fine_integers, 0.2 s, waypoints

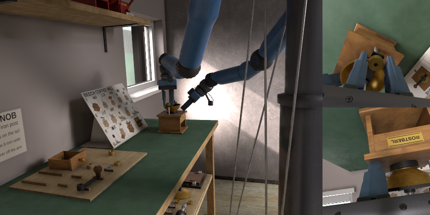R 686 93 919, 42 59 -69, -81 58 0, 0. L 627 201 967, 1 0 -100, 34 94 0, 31. Base. Camera -799 655 1219, 94 -27 -18, -29 -96 -6
68552,9332,91935,-10884,21169,4612,0,62710,20109,96720,5362,30895,52,3088,0,0,0

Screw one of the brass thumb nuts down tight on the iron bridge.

68511,9276,91611,-10916,21231,4614,112,62797,20107,96774,-8331,30188,65,3088,-48,-2,2
